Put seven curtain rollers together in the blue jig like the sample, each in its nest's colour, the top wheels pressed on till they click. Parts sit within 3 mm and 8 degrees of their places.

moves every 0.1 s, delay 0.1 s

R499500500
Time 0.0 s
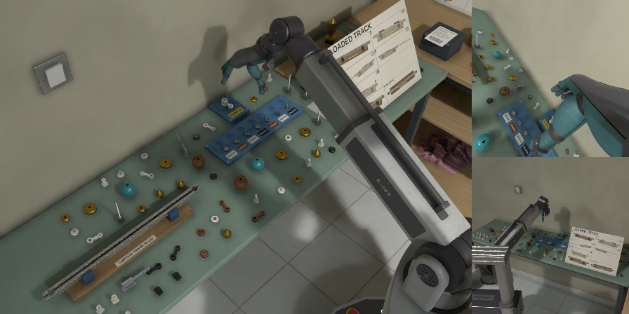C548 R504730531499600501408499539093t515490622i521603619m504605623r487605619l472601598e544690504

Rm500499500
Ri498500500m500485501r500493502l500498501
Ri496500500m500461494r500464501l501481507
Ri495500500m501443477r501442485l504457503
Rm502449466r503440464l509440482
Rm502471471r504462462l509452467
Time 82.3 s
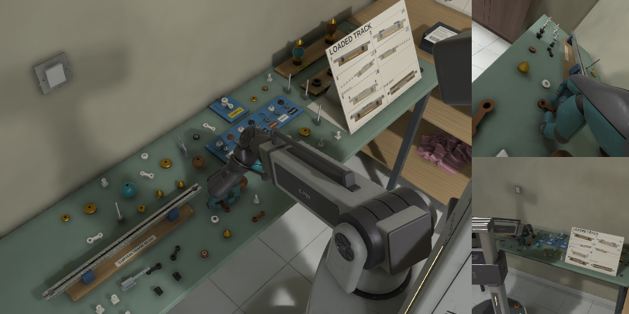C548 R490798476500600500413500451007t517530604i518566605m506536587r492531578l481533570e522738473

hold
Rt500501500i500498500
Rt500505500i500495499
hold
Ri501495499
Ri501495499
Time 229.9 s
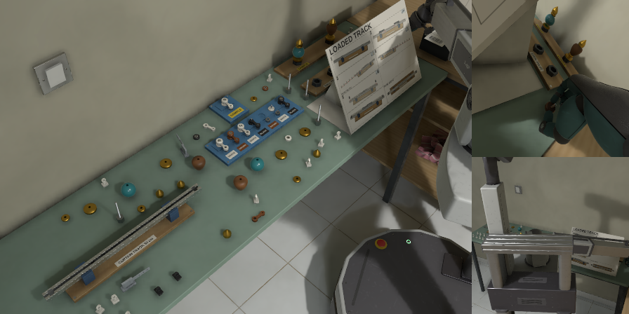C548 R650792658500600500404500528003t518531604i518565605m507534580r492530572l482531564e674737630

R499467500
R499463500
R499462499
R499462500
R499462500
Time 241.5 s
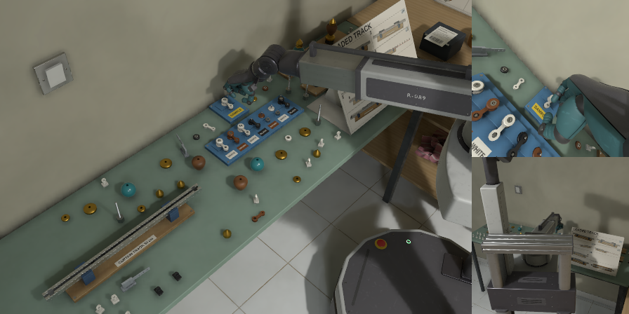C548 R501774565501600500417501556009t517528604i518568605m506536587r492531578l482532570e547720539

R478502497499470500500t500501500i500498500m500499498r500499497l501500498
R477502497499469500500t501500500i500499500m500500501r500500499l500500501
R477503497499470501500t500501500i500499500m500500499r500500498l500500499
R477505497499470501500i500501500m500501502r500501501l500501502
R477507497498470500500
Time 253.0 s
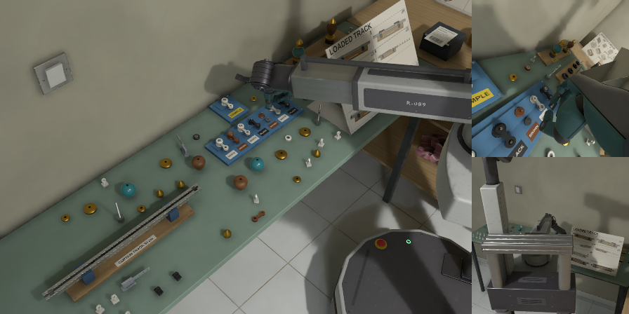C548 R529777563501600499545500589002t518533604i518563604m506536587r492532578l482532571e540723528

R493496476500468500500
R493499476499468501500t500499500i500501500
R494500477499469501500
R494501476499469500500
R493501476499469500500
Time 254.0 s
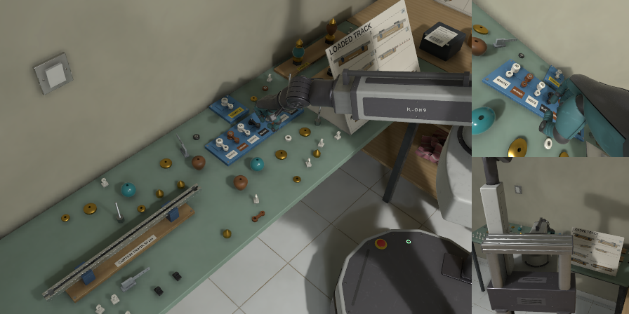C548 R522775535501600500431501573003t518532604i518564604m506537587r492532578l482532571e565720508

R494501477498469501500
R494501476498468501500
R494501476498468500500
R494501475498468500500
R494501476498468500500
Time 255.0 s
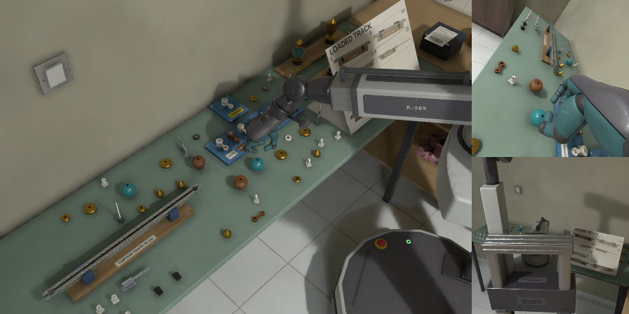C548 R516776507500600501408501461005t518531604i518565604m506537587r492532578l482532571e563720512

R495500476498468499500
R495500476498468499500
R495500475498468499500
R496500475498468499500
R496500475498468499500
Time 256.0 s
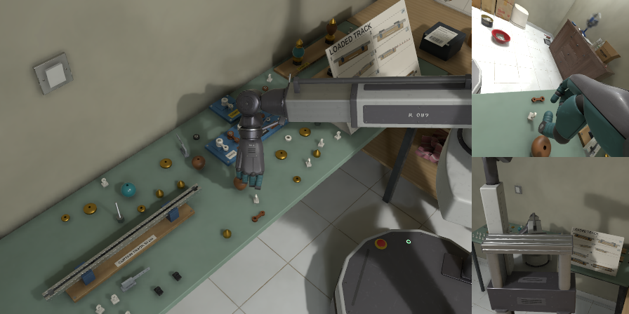C548 R512776479500600501505501400006t518530604i518565604m506537587r492532578l482532571e532721502

R497508476499469499500
R497513477499470499500
R497521480499475499500
R498527485499481499500
R499525492499489500500
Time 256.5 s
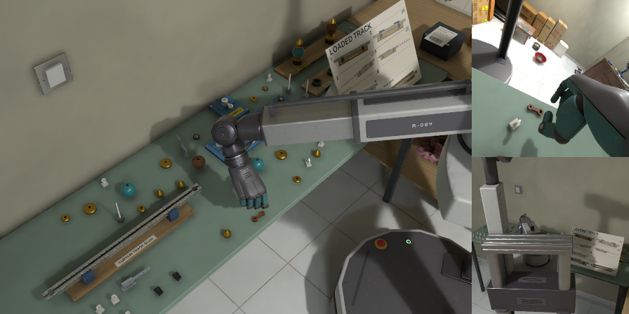C548 R510784466501600500556500417006t518530604i518565604m506537587r492532578l482532571e517728486

R500519498500496500500
R500510501
hold
hold
hold
R504502501
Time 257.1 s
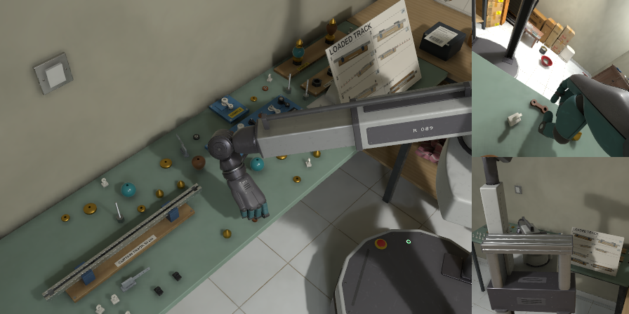C548 R510791465501600500562500421006t518530604i518565604m506537587r492532578l482532571e514735482

R508505501500501501500
R508510502
R506514502
R502514501
R500510501
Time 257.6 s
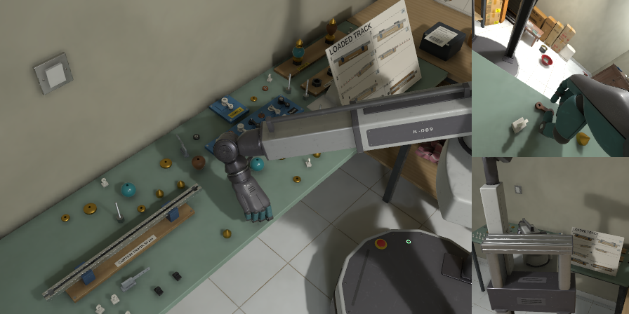C548 R513795465500600500561500421006t518530604i518565604m506537587r492532578l482532571e517739483

R500505501
hold
Rt500501500i500499500
R500500501t499505500i500496500
Ri500496500
Rt500504500i500496499
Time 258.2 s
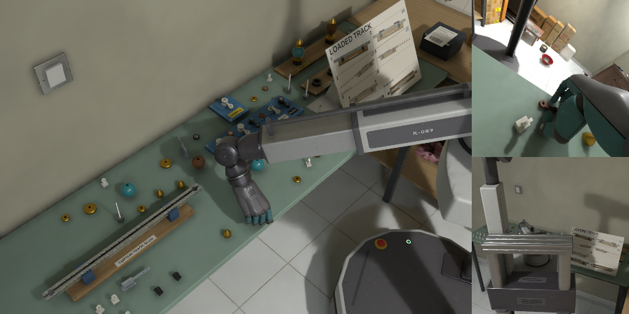C548 R513798465500600500561500421004t518531604i518564604m506537587r492532578l482532571e517741483

Ri500495499
Ri501495499
Rt500502500i501496499
Rt500503500i501496499
Rt500503500i501496499
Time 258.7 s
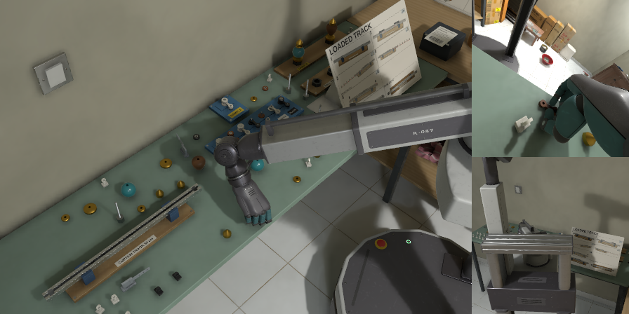C548 R513798465500600500561500421000t518536604i519557603m506537587r492532578l482532571e517741483

Rt500503500
Rt500500499i500499500r500500499l501500500
Rt501501498i500498499m500498496r500499496l501500497
R500500501t500502498i500497498l501499496
R500497501t500503499m500498496r500499496l501499496
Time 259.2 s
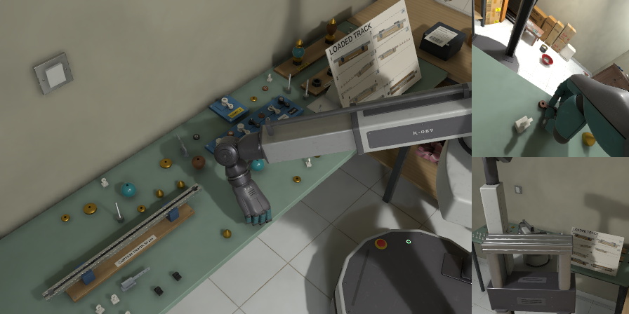C548 R513798465500600500561500421000t518538604i520555603m506536586r492531577l482532570e517741483

R500494501m500498496r500499496l501499496
R500492501m500499496r500499496
R500492501m500499496r500499496l501500498
R500495501
hold
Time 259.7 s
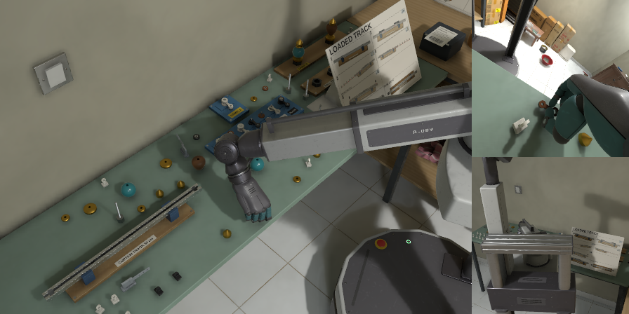C548 R513795465500600500561500421000t518538604i520554602m507534579r492530572l483531564e517738483

hold
R499492502499501500500
R499482503499502500500
R500474507500508500500
R501470512500515500500
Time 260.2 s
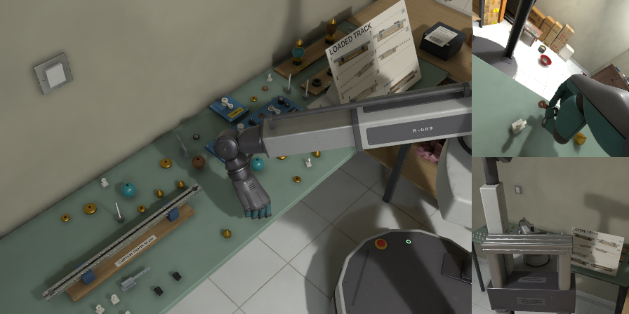C548 R513791465500600499560500420000t518538604i520554602m507533578r492530571l483531563e518735483

R501473517500521500500
R500482520500525500500i500499500
R500488521500526500500
R500492521500527499500
R500495521500527500500
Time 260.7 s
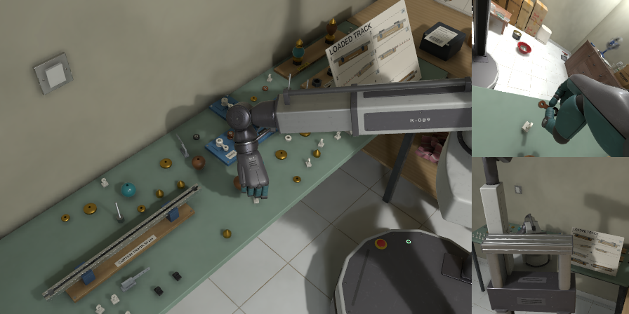C548 R513779474500600500524500403000t518538604i519554603m507533578r492530571l483531563e527724496

R500497521500527500500
R501499521500527500500
R501500521500527500500
R501500521501526500500
R501500520501526501500
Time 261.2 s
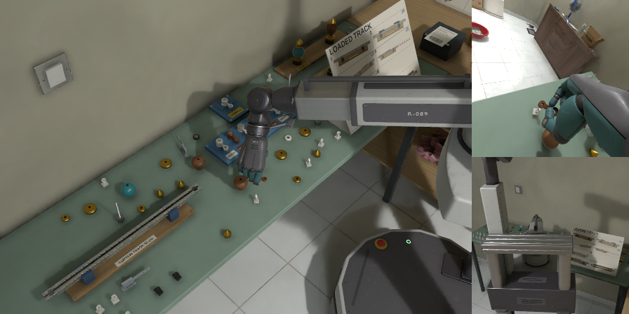C548 R514777485501600499472499404000t518538604i519555603m507533578r492530571l483531563e541723506

R501500520501527501500
R501500520500527500500
R501500521500527500500
R501500521501527500500
R501500520501526500500
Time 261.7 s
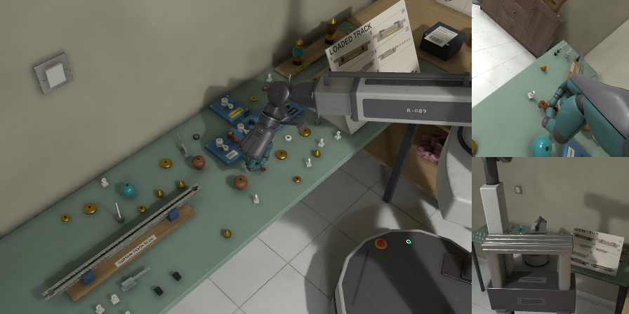C548 R514777496500600499428499431000t518538604i519555603m507533578r492530571l483531563e554722510

R501500520501526500500
R501501520501527500500
R501501520501527500500
R501500520501526500500
R501500520501526500500
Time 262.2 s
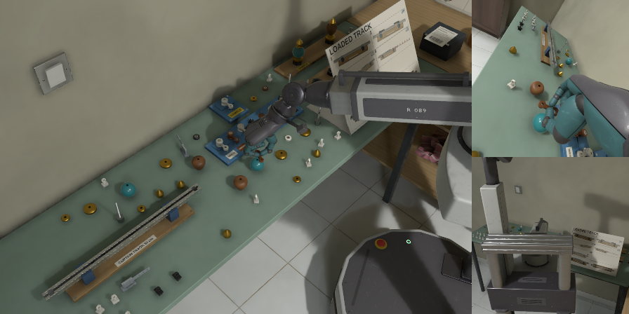C548 R515777507500600499403500475000t518538604i519555603m507533578r492530571l483531563e563722510

R502501520501527500500
R502501520501527499500
R501500520502527499500
R501500520502526500500
R502500520501527500500
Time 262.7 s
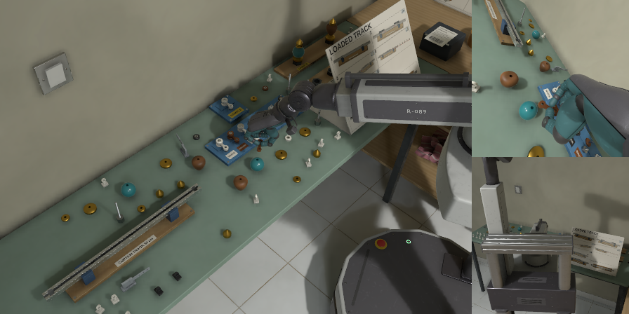C548 R516777518500600499403500526000t518538604i519555603m507533578r492530571l483531563e567721507

R502500520501527499500
R502500520501527499500
R502500520501527499500
R502501520502527499500
R502501520502527499500
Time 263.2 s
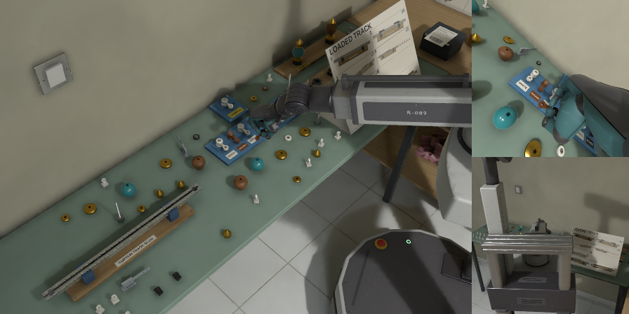C548 R518777529499600498429501570000t518538604i519555603m507533578r492530571l483531563e563721505

R502500520501527499500
R503500520501527499500
R503501520501527498500
R503500520501527498500
R502500520501527499500
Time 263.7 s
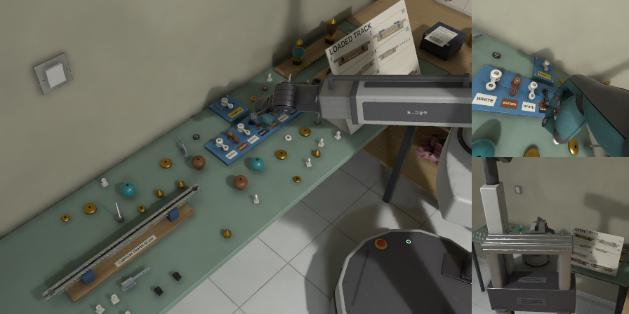C548 R519777540499600499473501596000t518538604i519555603m507533578r492530571l483531563e554722507

R503500520500527499500
R503500520500527499500
R503500520501527499500
R503501520501526498500
R503503519500526499500
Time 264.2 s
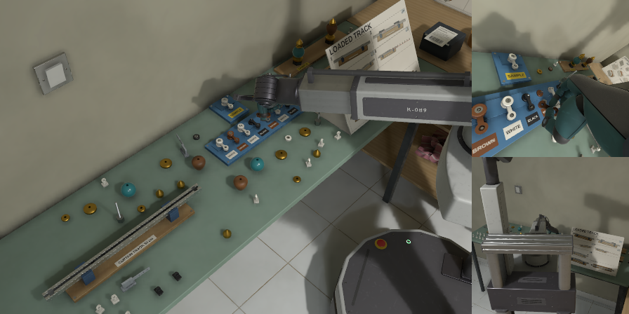C548 R521777550499600500524501597000t518538604i519555603m507533578r492530571l483531563e542723514

R503505519500527499500
R503507520500527499500
R502513518500524499500
R503517515500520499500
R502518510500513500500
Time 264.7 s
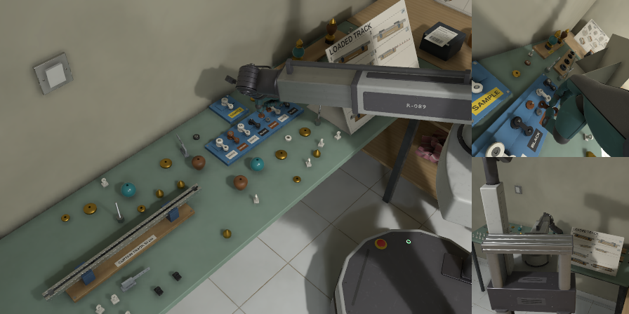C548 R523781561500600500568500573000t518538604i519555603m507533578r492530571l483531563e529726528

R501516505500506500500
R500510502
hold
hold
hold
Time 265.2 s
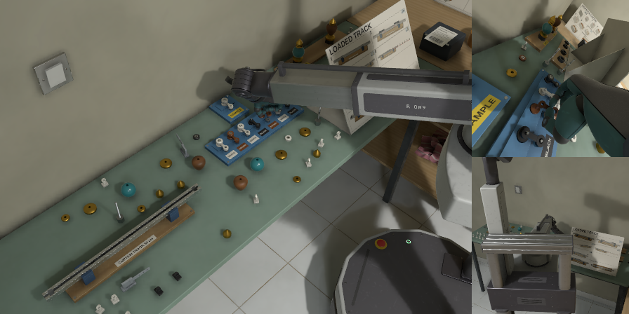C548 R524788563500600500577500564000t518538604i519555603m507533578r492530571l483531563e527732532

R498501500500499500500
R497502500500498500500
R498503500
R500503501
R500504501
R500504501
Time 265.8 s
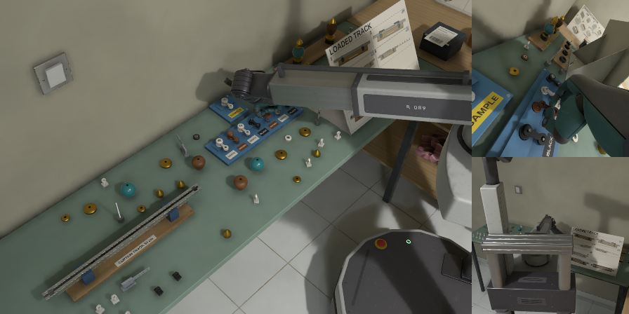C548 R523789563500600500575500566000t518538604i519555603m507533578r492530571l483531563e526733532

R500505500
R500506500
R500506501
R500506501
R500504501
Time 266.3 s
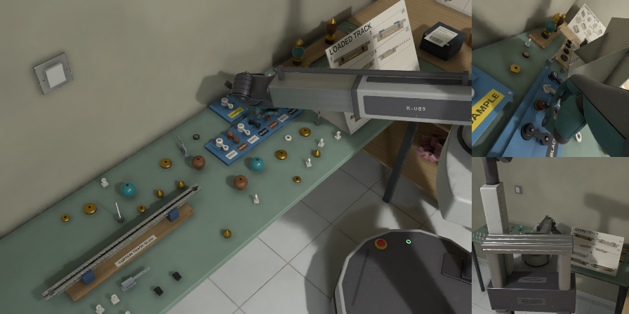C548 R523792563500600500575500566000t518538604i519555603m507533578r492530571l483531563e526736532

hold
hold
hold
Rt500501499
Rt500500501i500500499r500500501
Rt500499500i500501500r500499500
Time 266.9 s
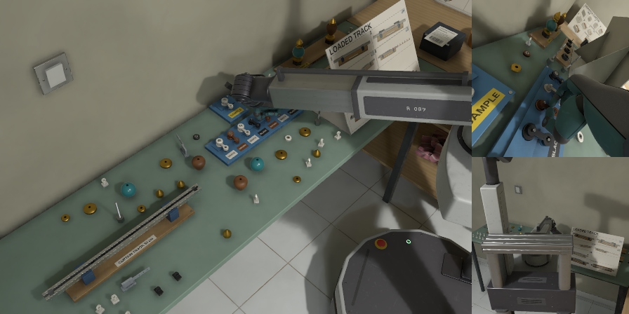C548 R523793563500600500575500566000t517538604i519555603m507533578r492530571l483531563e526737532

Rr500500499
Rt500498500i500502501r500500499
Rt500495500i499506501m500501503r500501502l500500502
Rt500494501i499507501r499501503
Rt500497500m500501503r499501503l500500502
Rm500501503r499501503l500501502
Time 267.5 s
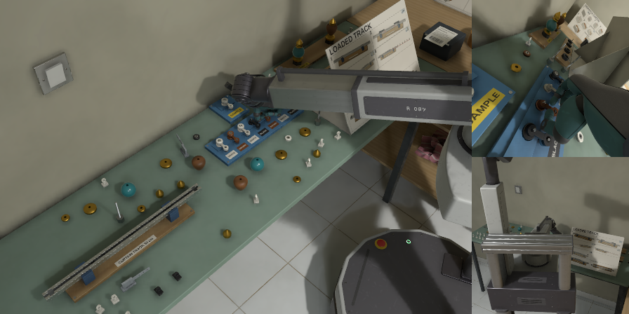C548 R523793563500600500575500566000t517533604i519560604m507534580r492530573l483531565e526737532

Rm500501503r500501503l500501502
R500496500m500501503r500501503l500501502
R500490501m500501503l500501502
R500483505499496499500t500499500i500501500m500501503l500501504
R501477513498490498500
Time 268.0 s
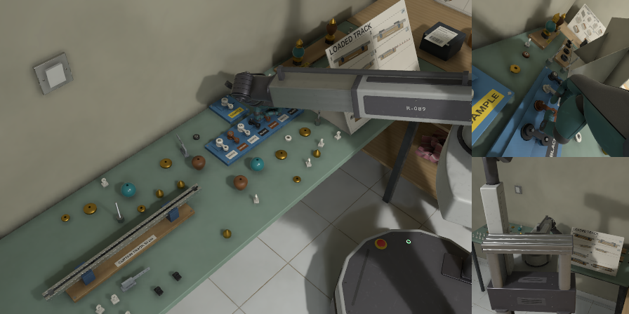C548 R523791563500600500575500566001t518533604i518563604m507535585r491531578l482532567e526735532

R503478523497484497500t500497500i499503500
R504485531496477496500
R504491535496473494500t500497500i499503501
R504495536497472494500t500497500i500503501
R504499537498472494500t500497500
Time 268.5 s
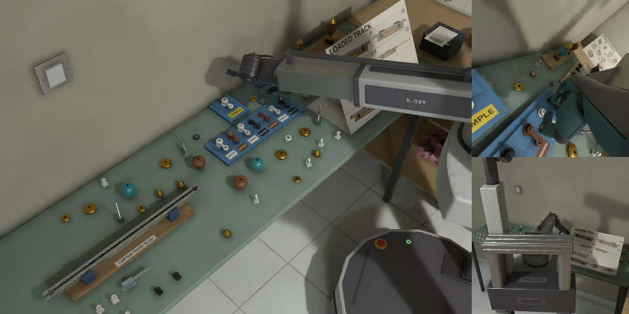C548 R525781576508600495549500587006t518530604i518566605m507536587r491532579l482532570e532726540

R505501537498472494500t499496500i499504500
R505504537499472493500i499502500
R504507535500472493500t499497500i499503500
R504512532500475494500
R503517526501480496500t500499500i500501500
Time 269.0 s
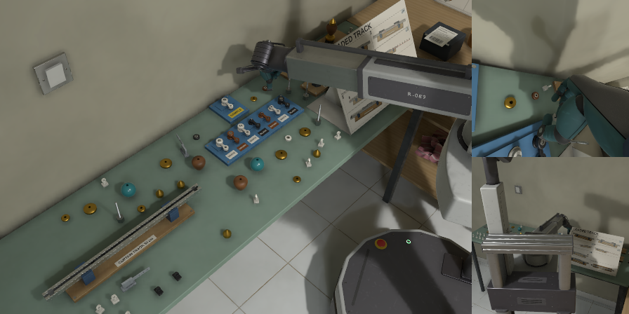C548 R528781594522598499503501600013t517525604i517570605m507536587r491532579l482532570e541727554

R502519517501486498500
R501518508501493499500
R500513502
R500506500
hold
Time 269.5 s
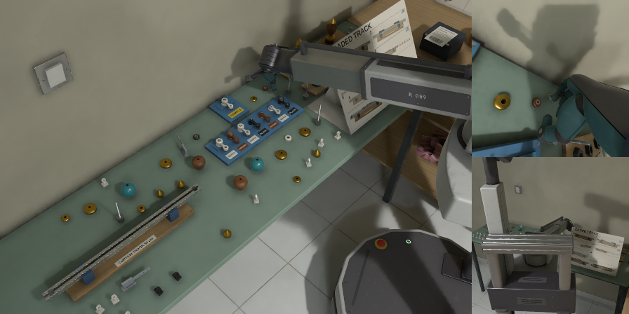C548 R530790604527596507476500597015t517524604i517571606m507536587r491532579l482532570e545735560

hold
hold
R495502502
R490505504
R489512504
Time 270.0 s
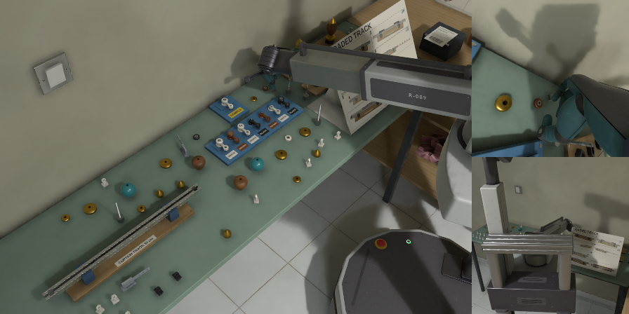C548 R529791605527596507476500597015t517524604i517571606m507536587r491532579l482532570e544736560

R491517502
R495516501
R498512501
R500507501
hold
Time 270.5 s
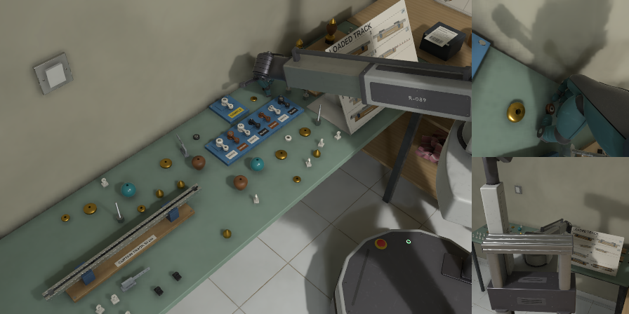C548 R525798606527596507476500597014t517524604i517571605m507536587r491532579l482532570e540742561

hold
Rt500501500i500499501
Rt501505500i501496500
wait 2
R500503499t500502500i500496500
Rt500502500
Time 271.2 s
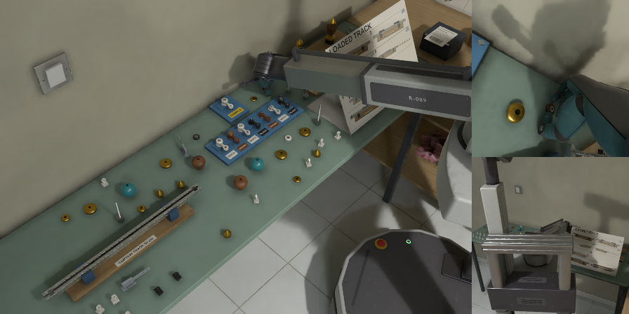C548 R525798606527596507476499597008t518529604i518568604m507536587r491532579l482532570e541742562

Rt500502500i500496501
Rt500502500
Rt500502500i501496500
Rt500502500i501496500
Rt500501500i500500501
Rt500500499i500498500m500500498r500499498l500500499
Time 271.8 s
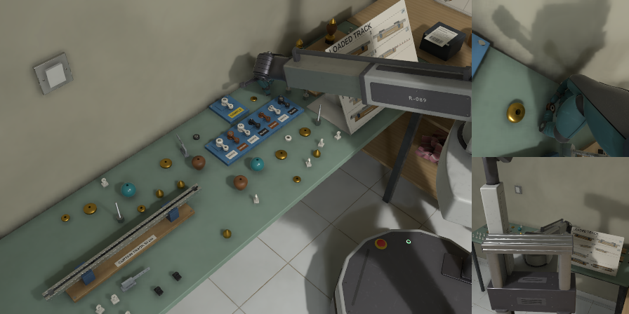C548 R525798606527596507476499597004t517532604i518565604m507536587r491532579l482532570e541742561

Rm500499496r500499496l501499497
Rt500502499m500498496l501499496
Rm500498496r500499496
Rm500499496r500499496l501500497
Rr500499496
Rr500499496
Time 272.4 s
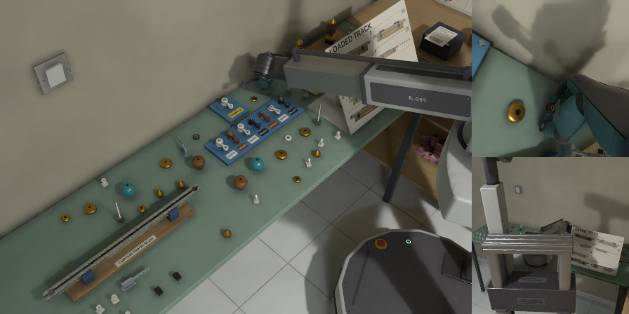C548 R525798606527596507476499597003t517532604i518564604m507534581r491530574l483531565e541742561

R500499499r500500497
R500496499r500500498l500500501
R500493500r500500499
R500492501
R500492501m500500501
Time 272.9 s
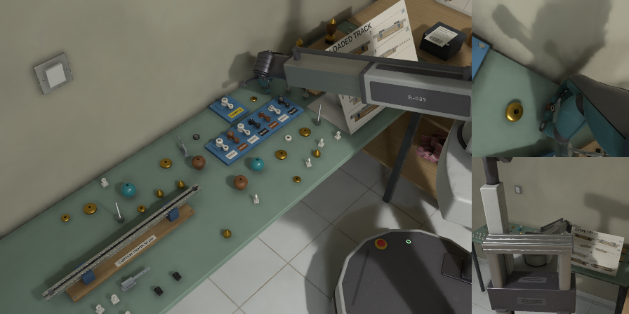C548 R525796606527596507476500597002t517532604i518564605m507534579r492530572l483531564e541741561

R500491499l501500502
R499487493t501501499r500501500
R498485486500501500500
R497487476500503500500
R495489468500503500500r500500499
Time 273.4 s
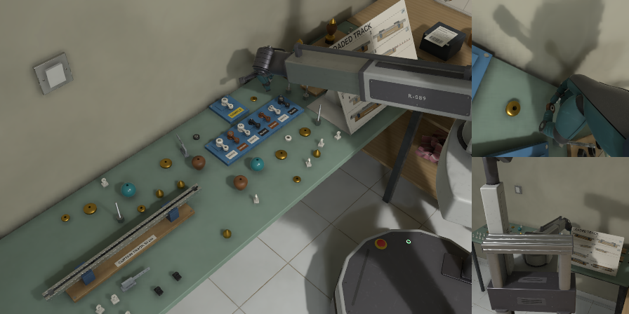C548 R525790602527596507476500597003t518532604i518564605m507534580r492530573l483531565e541735558

R495492464500503500500
R495495462500504500500
R495497463499504499500
R495499463499504499500
R495500464500504500500
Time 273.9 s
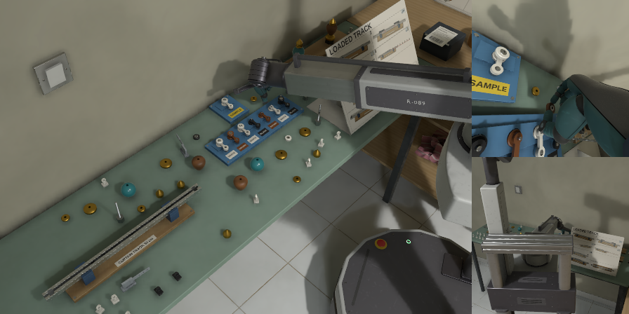C548 R522786580527596505484500599003t518532604i518564605m507534580r492531573l483531565e538732541

R495501467500504500500
R496504475499503500500
R498507485
R499505493
hold
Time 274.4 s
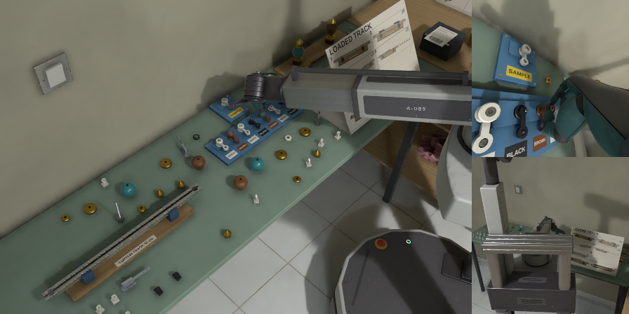C548 R520788566527596503489500599003t518532604i518564605m507534580r492531573l483531565e535733528

hold
hold
R500501502500501500500
R501502503
R501503502
R500504501
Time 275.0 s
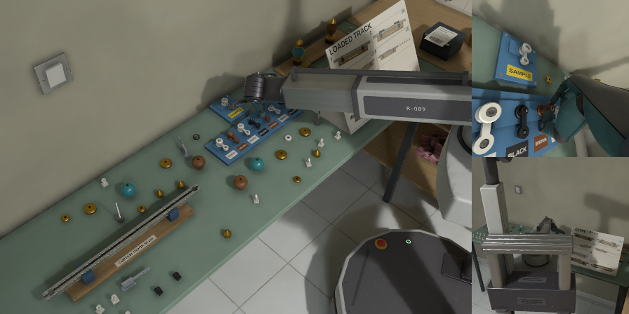C548 R520789567527596503490500599003t518532604i518564605m507534580r492531573l483531565e535733528

R499504501
R500505501
R500505500
R500504500
hold
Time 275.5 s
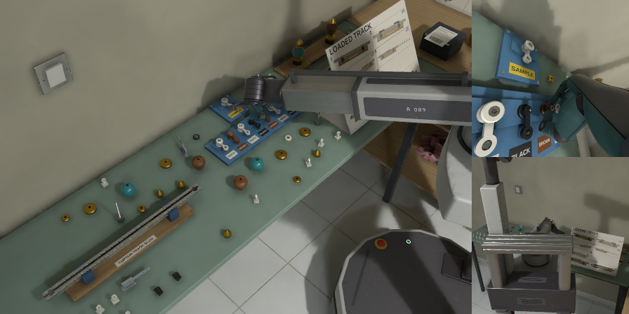C548 R520791567527596503490500599003t518532604i518564605m507534580r492531573l483531565e535735528

R500501501t499501500i500498499m500500501
hold
hold
Rt500501500i500499500r500500499l500500501
Rt501500500i500500501m500500499r500500499l500500499
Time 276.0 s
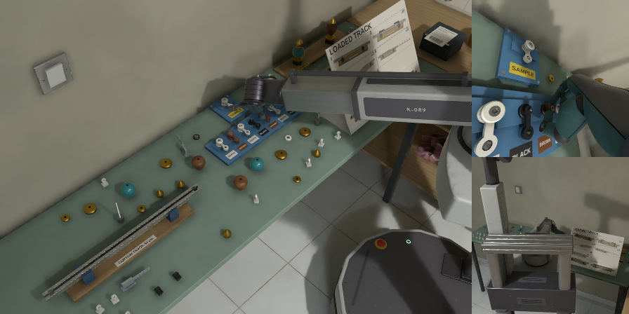C548 R520791567527596503490500599003t517531604i518564604m507534581r492531573l483531565e535736528

Ri500501500r499500500l501500500
Rt501499500i500501500r500500501l501500500
Rt500498500i500502500r500500501
Rr500500499
Rt500495500i499504500r500500499
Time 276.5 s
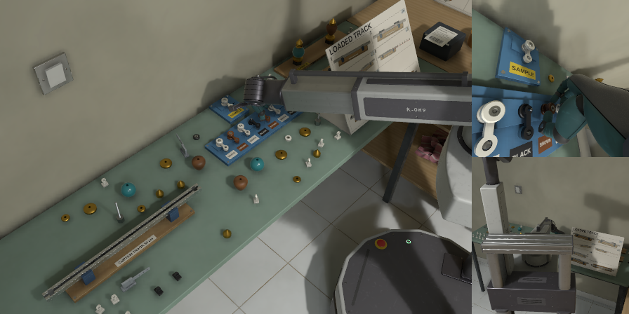C548 R520791567527596503490500599005t518530604i518566605m507534580r492531574l483531565e535736528

Rm500501503r500500502l500500502
Rt499497500l499501504
Rr500501503
R499498500m499501503l499502504
R500493500m499501503r499500502l500501502
